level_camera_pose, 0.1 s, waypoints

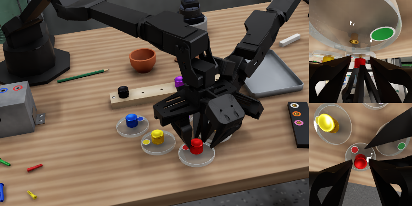R 36 501 578, 0 100 -1, 89 0 46, 32. L 54 515 600, -53 57 -62, 76 0 -65, 36. Camera 1258, -5 57 82, 100 9 0
R509625394500600499589500546032 L513629400447557438576500435036

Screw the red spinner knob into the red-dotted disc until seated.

R509626395500600499526501597032 L513629400447557437576500435036
